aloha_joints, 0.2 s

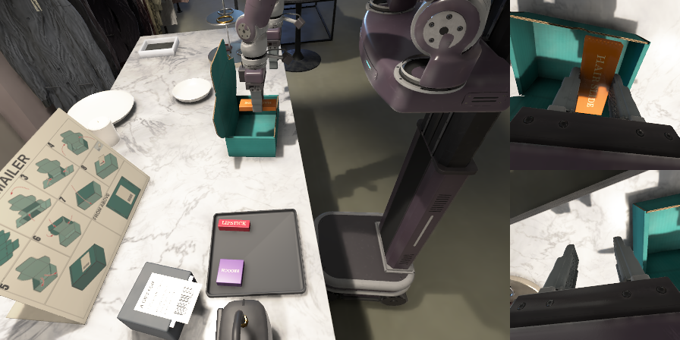R joints 6 25 36 101 -2 17 -4, 399 -229 159, 0 -1 -100, 2 100 -1, 51. L joints -26 38 30 85 -1 28 27, 434 6 147, 0 1 -100, 1 100 1, 41. Torso joints 936. Base. Camera 325 761 663, 13 -68 -73, -99 -10 -8
[-0.461, 0.657, 0.519, 1.477, -0.024, 0.486, 0.474, 0.44, 0.112, 0.435, 0.626, 1.771, -0.027, 0.302, -0.065, 0.54, 0.936, 0.000, 0.000, 0.000]

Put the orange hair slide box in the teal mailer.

[-0.441, 0.687, 0.516, 1.452, -0.017, 0.482, 0.447, 0.41, 0.112, 0.436, 0.626, 1.770, -0.028, 0.303, -0.064, 0.54, 0.936, 0.000, 0.000, 0.000]
